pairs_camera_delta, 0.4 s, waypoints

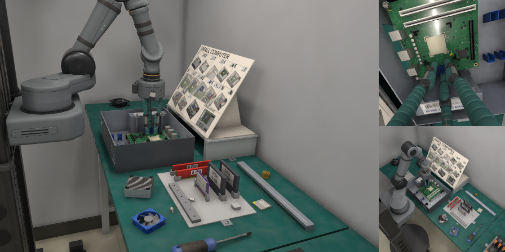R -150 16 1225, -6 94 35, -62 24 -75, 21. Base. Camera 491, 5 -93 -35

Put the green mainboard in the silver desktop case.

position x=+0 y=+1 z=+1 rotation rx=+0.4 ry=-0.1 rz=-0.1 grip=-21 | base forward=+0 left=+0 turn_left=+0.0
